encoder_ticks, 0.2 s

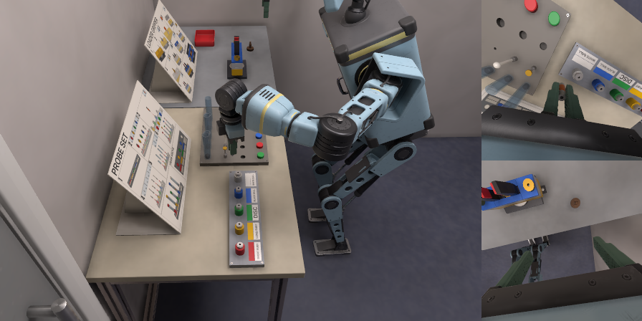R joints 23 110 20 113 114 -96 29, 380 -441 218, 0 0 -100, 0 -100 0, 110. L joints 128 57 -96 95 -84 93 53, 529 350 107, 0 0 -100, -27 96 0, 12. Torso joints 405. Base. Camera 516 1237 935, -1 -71 -70, -100 2 0
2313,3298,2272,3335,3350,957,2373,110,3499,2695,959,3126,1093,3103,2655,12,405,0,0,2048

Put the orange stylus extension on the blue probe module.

2313,3298,2272,3335,3350,957,2373,110,3499,2723,956,3122,1087,3103,2907,0,405,0,0,2048
